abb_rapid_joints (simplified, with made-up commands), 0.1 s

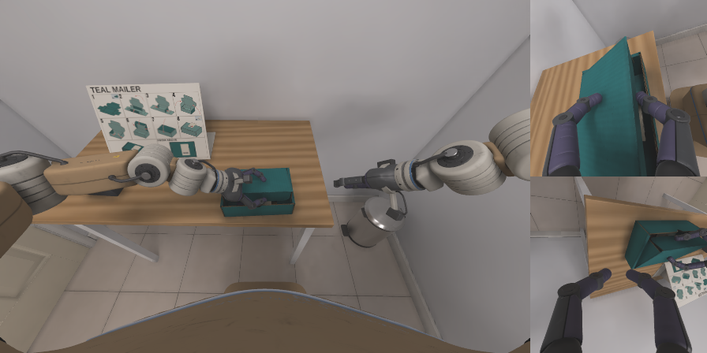R joints 101 64 -104 137 -51 -17 63, 376 -218 1035, 43 41 -80, -17 91 37, 21, tips 0 -19 146, 0 19 147. L joints 69 33 -90 109 -32 -18 138, 407 8 968, 29 -70 -65, -92 -3 -38, 49, tips 0 33 146, 0 -33 147. Torso joints 571. Base. Head 0 52. Camera 92 -1 1434, 62 0 -79, 0 -100 0
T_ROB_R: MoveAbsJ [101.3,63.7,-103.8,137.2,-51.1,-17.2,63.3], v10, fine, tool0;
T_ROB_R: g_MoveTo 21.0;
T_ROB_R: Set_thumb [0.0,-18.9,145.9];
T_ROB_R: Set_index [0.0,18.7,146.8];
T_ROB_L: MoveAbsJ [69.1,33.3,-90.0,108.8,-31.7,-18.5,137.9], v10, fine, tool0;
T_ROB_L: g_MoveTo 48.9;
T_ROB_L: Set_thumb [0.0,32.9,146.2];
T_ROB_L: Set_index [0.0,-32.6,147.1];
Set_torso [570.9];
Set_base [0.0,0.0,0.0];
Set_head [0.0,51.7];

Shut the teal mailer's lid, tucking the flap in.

T_ROB_R: MoveAbsJ [102.1,63.2,-103.6,136.4,-52.2,-15.1,64.2], v40, fine, tool0;
T_ROB_R: Set_thumb [0.0,-18.8,145.9];
T_ROB_R: Set_index [0.0,18.6,146.9];
T_ROB_L: MoveAbsJ [69.2,33.0,-89.8,108.3,-32.7,-17.7,139.4], v20, fine, tool0;
T_ROB_L: g_MoveTo 33.8;
T_ROB_L: Set_thumb [0.0,31.5,146.0];
T_ROB_L: Set_index [0.0,-28.6,146.8];
Set_base [0.0,-0.1,0.0];
